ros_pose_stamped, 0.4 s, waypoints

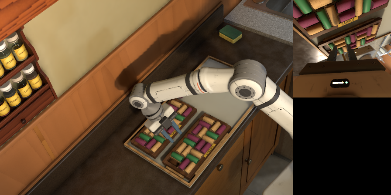R 502 272 1004, -38 -23 -90, -3 -97 26, 33. Base. Camera -170 787 2174, 56 -36 -74, -66 -74 -14
pose: {position: {x: 0.5023, y: 0.2724, z: 1.0038}, orientation: {x: 0.973, y: -0.042, z: -0.191, w: 0.125}}
gripper: {position: 0.0327}
base: {forward: 0.0000, left: 0.0000, turn_left: 0.000}

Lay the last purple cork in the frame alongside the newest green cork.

pose: {position: {x: 0.5742, y: 0.1863, z: 1.0012}, orientation: {x: 0.989, y: -0.102, z: 0.024, w: 0.100}}
base: {forward: 0.0001, left: 0.0000, turn_left: 0.000}
